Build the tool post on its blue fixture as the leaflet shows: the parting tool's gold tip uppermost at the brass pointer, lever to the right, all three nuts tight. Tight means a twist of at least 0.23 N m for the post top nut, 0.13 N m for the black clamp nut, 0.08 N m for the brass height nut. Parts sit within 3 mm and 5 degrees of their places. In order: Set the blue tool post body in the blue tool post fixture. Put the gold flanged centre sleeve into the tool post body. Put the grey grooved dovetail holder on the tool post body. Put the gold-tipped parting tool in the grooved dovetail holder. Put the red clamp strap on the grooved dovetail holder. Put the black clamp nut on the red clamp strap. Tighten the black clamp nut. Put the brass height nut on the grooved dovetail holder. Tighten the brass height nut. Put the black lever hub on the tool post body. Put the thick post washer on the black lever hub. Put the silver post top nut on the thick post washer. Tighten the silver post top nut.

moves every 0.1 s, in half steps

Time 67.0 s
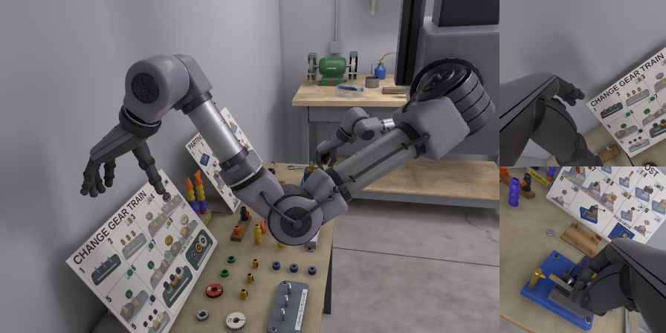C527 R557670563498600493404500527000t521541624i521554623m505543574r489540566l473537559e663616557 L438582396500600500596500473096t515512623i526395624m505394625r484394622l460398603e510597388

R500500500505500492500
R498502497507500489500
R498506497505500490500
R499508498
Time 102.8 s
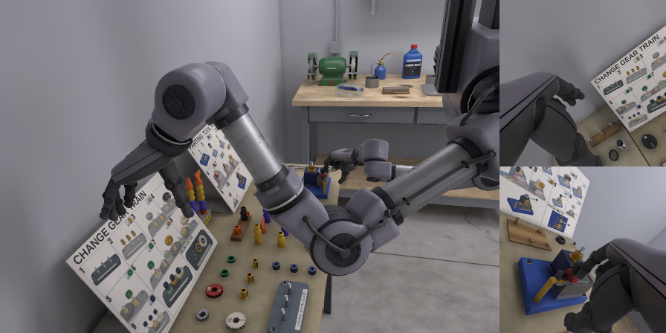C527 R563670551481594529449465578033t515512624i523578625m505543574r489540566l473538559e658640486 L453583377500600500596500473096t515512623i526395624m505394625r484394622l460398603e525597368

R462500518i500502501
R473498540i500505501
R502500541i501507501
R529500529i500505500
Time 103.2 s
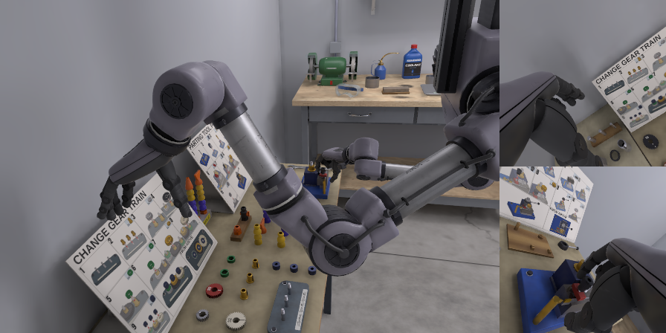C527 R556670556481594529447465578034t515513624i523579626m505544574r489540566l473538559e654641494 L452582376500600500596500473096t515512623i526395624m505394625r484394622l460398603e525597368

R537502503i500502500
R526500484
R515500475i500499500
R508500474
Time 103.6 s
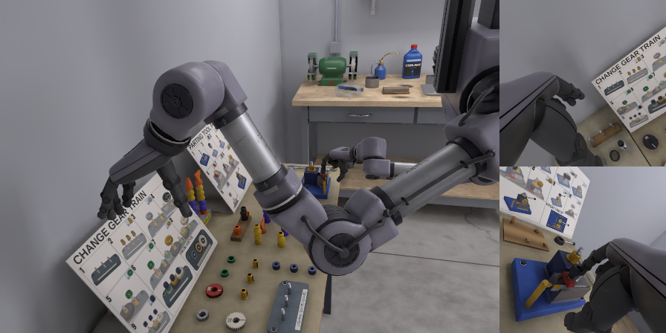C527 R562670555481594529447466578037t515512624i524586626m505544574r489540566l473538559e660639493 L453582377500600500596500473096t515512623i526395624m505394625r484394622l460398603e525597368

R497500472i499493499
R485500472i499492499
R471500480i499492499
R460502492
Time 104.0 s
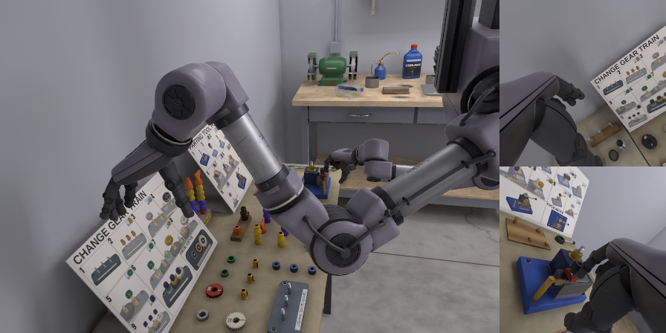C527 R562670551481594529449465579032t515512624i523576625m505544574r489540566l473538559e658640486 L453583377500600500596500473096t515512623i526395624m505394625r484394622l460398603e525597368

R458502516
R472500538i500504501
R502498541i501507501
R529498532i501507501
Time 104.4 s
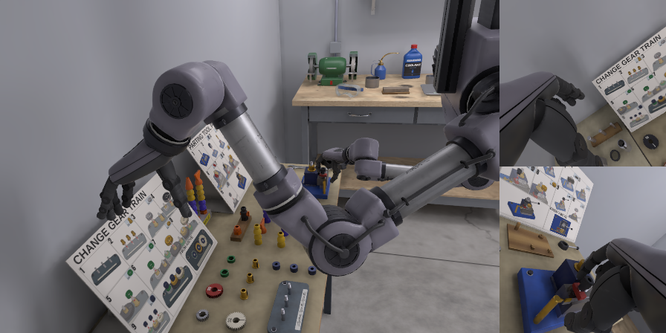C527 R556670556481594529447465578033t515513624i523577625m505544574r489540566l473538559e654641493 L452582376500600500596500473096t515512623i526395624m505394625r484394622l460398603e525597368

R535502504
R525500483
R514500473
R509500473i500497500
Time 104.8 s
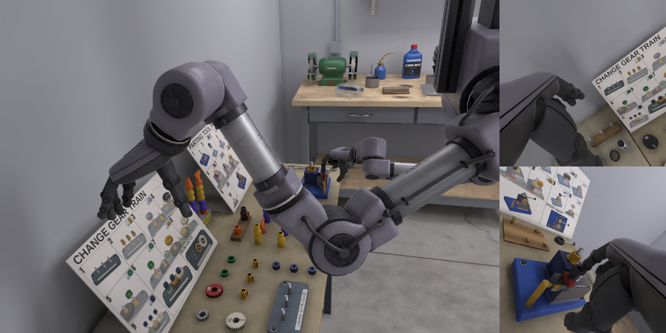C527 R562670555481594529447466578038t515513624i524587626m505544574r489540566l473538559e660639493 L453582377500600500596500473096t515512623i526395624m505394625r484394622l460398603e525597368

R498500473500498500500i499493500
R485500472i499491500
R471500480i499491500
R459502490i499492500
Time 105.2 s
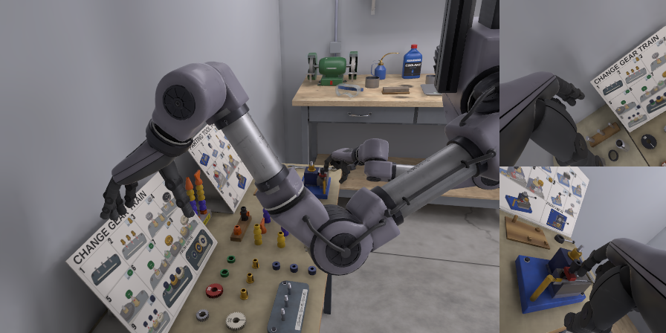C527 R563669552482594530449465579034t515512624i523579626m505544574r489540566l473538559e658639487 L453583377500600500596500473096t515512623i526395624m505394625r484394622l460398603e525597368

R450504507
R461502533i500505500
R499500545i501508500
R530500531i501508500
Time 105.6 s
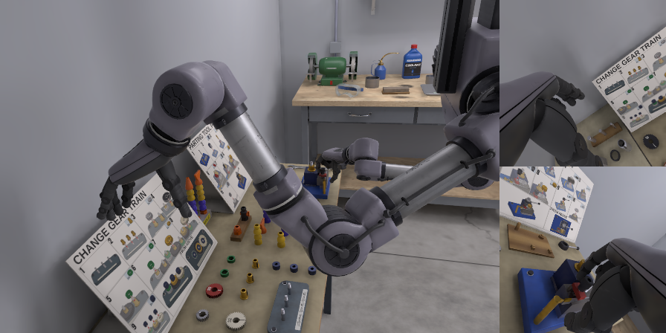C527 R556670556481594529447465577032t515513624i523576625m505544574r489540566l473538559e654641494 L452582376500600500596500473096t515512623i526395624m505394625r484394622l460398603e525597368

R537502503
R525500483i500503500
R512500474i500501500
R508500474i500498500
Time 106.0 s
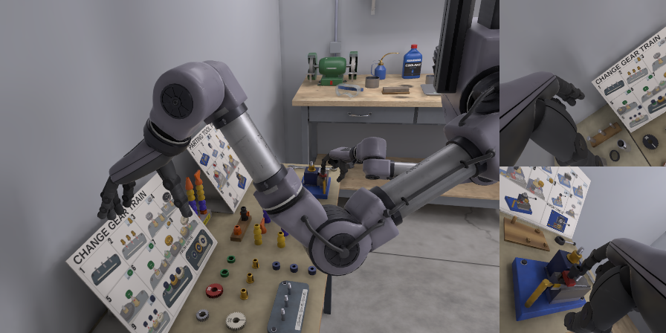C527 R562670555481594529447466578038t515512624i524587625m505544574r489540566l473538559e660639493 L453582377500600500596500473096t515512623i526395624m505394625r484394622l460398603e525597368

R498500473i499493500
R485500472i499490500
R470500478i499489500
R459500490
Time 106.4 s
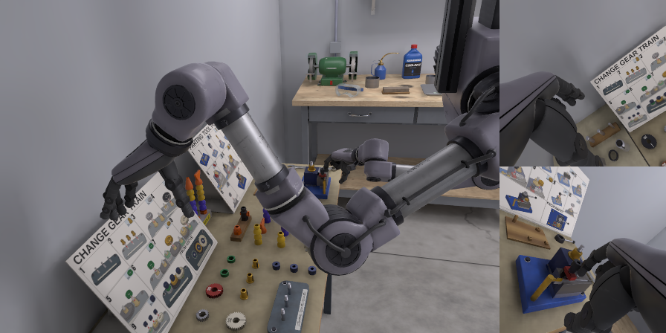C527 R563670552482594530449465579034t515512624i523579625m505544574r489540566l473538559e658639487 L453583377500600500596500473096t515512623i526395624m505394625r484394622l460398603e525597368

R450504507i500497501
R463502532i500506501
R501500544i500507501
R531500532i500507501
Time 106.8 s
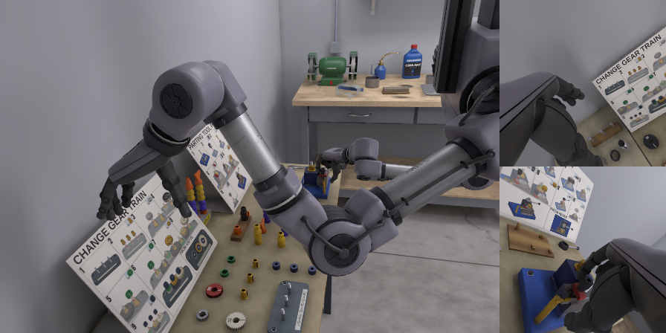C527 R556670556481594529447465577033t515513624i523577626m505544574r489540566l473538559e654641494 L452582376500600500596500473096t515512623i526395624m505394625r484394622l460398603e525597368

R535502504
R525500483i500502500
R514500473i500500499
R509500473
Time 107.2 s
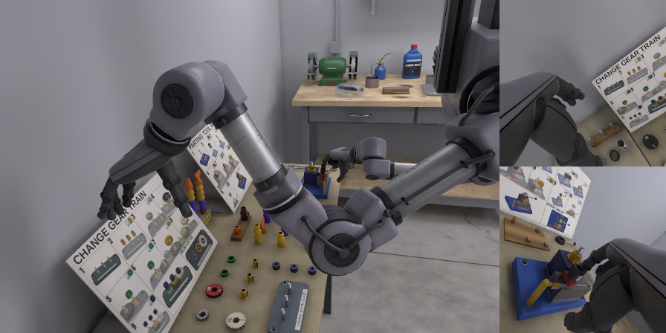C527 R562670555481594529447466578037t515512624i524586626m505544574r489540566l473538559e661639493 L453582377500600500596500473096t515512623i526395624m505394625r484394622l460398603e525597368

R498498473i499494499
R483498473i499494500
R468500482
R462502495
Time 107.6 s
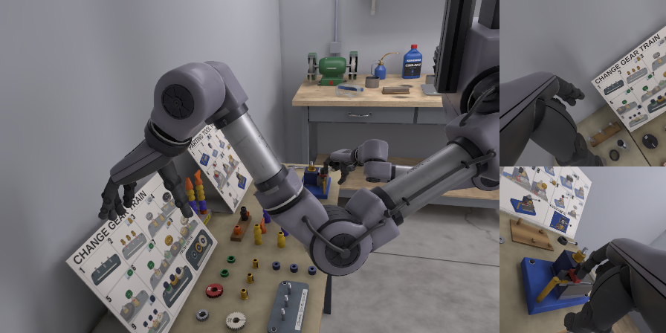C527 R561670550481594529447466578033t515512624i523576625m505544574r489540566l473538559e658640486 L453582376500600500596500473096t515512623i526395624m505394625r484394622l460398603e525597368

R467500523
R475498539i500506500
R500498542i501508500
R527498533i501508500
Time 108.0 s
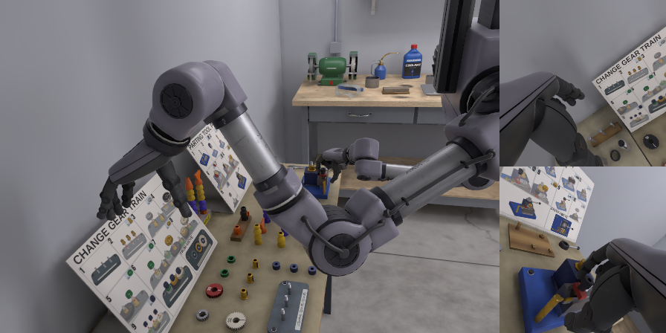C527 R556670555481594529447466577033t515512624i523577625m505544574r489540566l473538559e654641494 L453582376500600500596500473096t515512623i526395624m505394625r484394622l460398603e525597368

R538502505i500502500
R526500482
R512500474
R508500474i499496500
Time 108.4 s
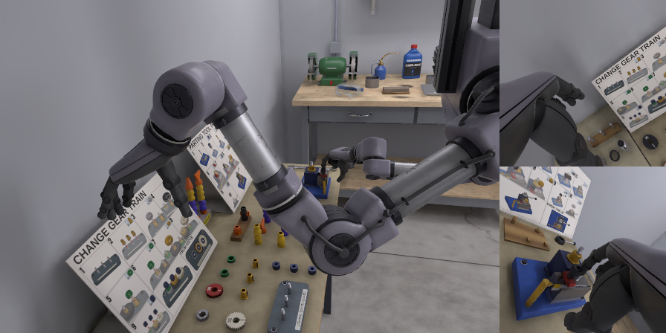C527 R562670555481594529447466578038t515512624i524587625m505544574r489540566l473538559e660639493 L453582377500600500596500473096t515512623i526395624m505394625r484394622l460398603e525597368

R498500473i499492500
R487500471i499490500
R470500478i499490500
R459502490i499492500
